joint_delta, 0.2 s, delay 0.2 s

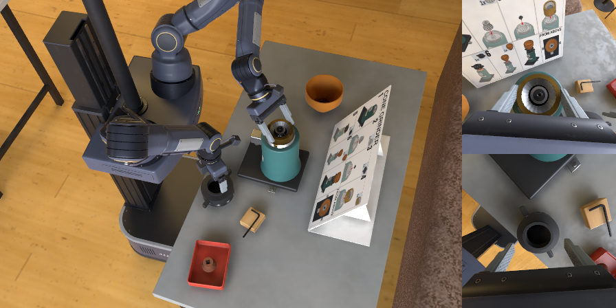R joints 26 31 37 134 117 -44 14, 314 -184 106, 0 0 -100, 75 -66 0, 94. L joints 11 52 61 109 87 -56 64, 494 -40 225, 50 -28 -82, -49 -87 0, 78. Torso joints 539. Base. Camera 714 -918 1503, -22 50 -84, 96 28 -9

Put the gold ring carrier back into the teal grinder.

R477550452504417528567500 L497500497500498497501522 B500500500
